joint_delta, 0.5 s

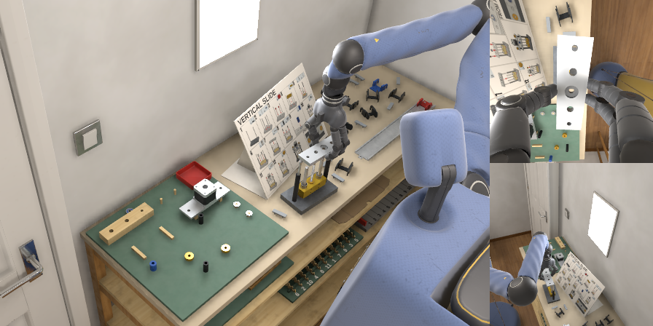R joints 140 57 -126 135 -79 24 -13, 529 -335 1087, -1 0 -100, -100 9 1, 46, tips 0 -35 176, 15 34 178, -15 34 178. Torso joints 664. Base. Camera -219 916 2334, 47 -56 -68, -73 -69 6

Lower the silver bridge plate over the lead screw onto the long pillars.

R490494500485502495491485t500518495i500486497m500486497 B500500500
